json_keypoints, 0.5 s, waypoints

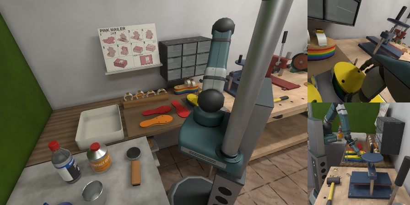R 165 -484 963, 33 -10 -94, -28 -96 0, 48, tips 15 4 124, 15 90 125, 6 45 63. Base. Camera -35 608 1581, 47 -70 -54, -85 -52 -6
{"arm": {"points": [124.5, -472.5, 1075.3, 173.9, -451.7, 962.6, 155.1, -517.1, 962.9], "thumb": [15.4, 4.1, 124.4], "index": [15.3, 89.6, 125.1], "middle": [6.1, 44.9, 63.1]}, "base": [0.0, 0.0, 0.000]}

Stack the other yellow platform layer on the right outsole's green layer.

{"arm": {"points": [125.1, -471.8, 1072.4, 176.8, -440.6, 959.8, 152.4, -525.2, 959.6], "thumb": [15.2, -13.3, 123.3], "index": [15.4, 106.0, 124.0], "middle": [6.1, 43.9, 68.1]}}
